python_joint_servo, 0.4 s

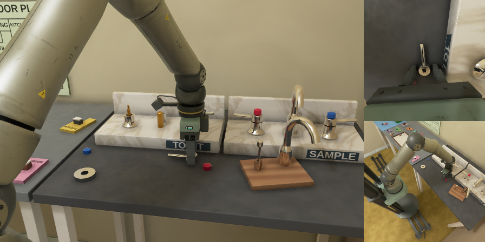R joints 21 39 1 98 -1 43 -116, 547 -192 15, 0 0 -100, 99 11 0, 43. Torso joints 475. Base. Camera -247 -346 460, 90 20 -39, 21 -98 -3
arm.servo_j([0.371, 0.684, 0.015, 1.707, -0.017, 0.752, -2.025])
arm.gripper.move(0.043)
torso.move(0.475)
base.move(0.000, 0.000, 0.000)

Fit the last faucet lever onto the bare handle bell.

arm.servo_j([0.371, 0.683, 0.015, 1.709, -0.018, 0.752, -2.025])
arm.gripper.move(0.000)
